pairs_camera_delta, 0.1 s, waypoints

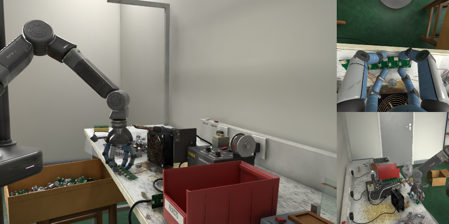R -186 205 1100, -1 99 12, 32 -11 94, 44, tips 0 -31 146, 31 -2 144, -1 29 145, -30 4 146. Camera 349, 1 -99 -12

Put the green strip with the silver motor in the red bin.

position x=-1 y=-5 z=+0 rotation rx=-0.1 ry=-0.2 rz=-0.5 grip=-15 thumb thumb_x=+0 thumb_y=+9 thumb_z=-3 index index_x=-4 index_y=+2 index_z=-1 middle middle_x=+1 middle_y=-10 middle_z=-3 ring ring_x=+13 ring_y=-4 ring_z=-4
